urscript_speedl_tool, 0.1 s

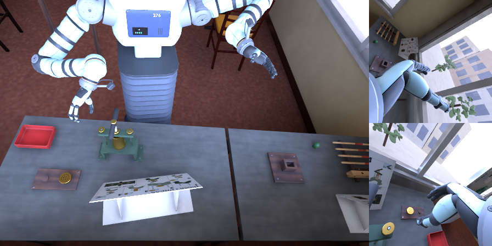R -307 749 492, -2 97 -26, -56 -22 -80, 53, tips 13 6 105, 20 70 106, 5 73 105. L 341 477 567, -11 -17 -98, -92 -35 17, 81, tips 13 10 103, 18 -89 104, 3 -89 105. Base. Camera 1094, 11 83 54, 99 -13 0

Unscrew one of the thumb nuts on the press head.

speedl(in_tool([0.032, -0.065, 0.126, 0.41, -0.30, 0.23]), a=5) # right
rq_move(111) # right
set_thumb([-0.001, -0.064, -0.001]) # right
set_index([0.000, 0.088, -0.001]) # right
set_middle([0.000, 0.063, 0.000]) # right
speedl(in_tool([0.000, 0.000, 0.000, 0.00, 0.00, 0.00]), a=5) # left
rq_move(0) # left
set_thumb([0.000, 0.000, 0.000]) # left
set_index([0.000, 0.000, 0.000]) # left
set_middle([0.000, 0.000, 0.000]) # left
set_base([0.000, 0.000, 0.00])
